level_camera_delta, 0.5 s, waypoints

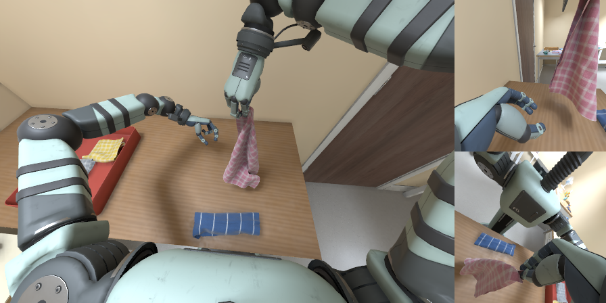R 38 233 267, 5 99 14, -50 15 -86, 0, tips 8 31 105, 16 37 104, 4 42 105, -8 36 47. L -65 462 374, 39 69 -61, -86 3 -52, 26, tips 12 -20 104, 20 -58 106, 5 -59 105, -8 -34 56. Base. Head 5 55. Camera 637, 0 82 57, 100 0 0

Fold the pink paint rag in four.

R501500500501503494500t507523491i500492496m501489494r500500500 L504502495490469492501t500500500i500500500m500500500r500500499
